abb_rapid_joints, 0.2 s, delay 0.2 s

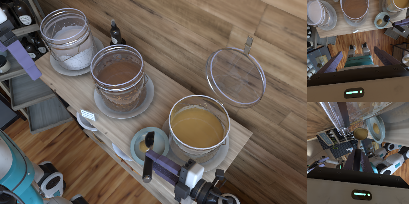R joints 23 62 -23 62 -40 107 -164, 386 -356 150, -8 97 -21, -47 -22 -85, 26. L joints 139 7 -87 83 -42 103 -98, 304 -25 449, 0 0 -100, 0 -100 0, 128. Torso joints 390. Camera 241 -536 886, 36 36 -86, 66 -75 -4
T_ROB_R: MoveAbsJ [23.1,62.4,-22.7,62.0,-39.5,107.0,-164.5], vmax, fine, tool0;
T_ROB_R: g_MoveTo 26.0;
T_ROB_L: MoveAbsJ [139.1,7.3,-87.3,82.8,-41.7,102.6,-97.6], vmax, fine, tool0;
T_ROB_L: g_MoveTo 128.0;
Set_torso [389.6];

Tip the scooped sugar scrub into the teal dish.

T_ROB_R: MoveAbsJ [24.5,65.7,-22.2,70.7,-48.4,103.8,-171.8], vmax, fine, tool0;
T_ROB_R: g_MoveTo 0.0;
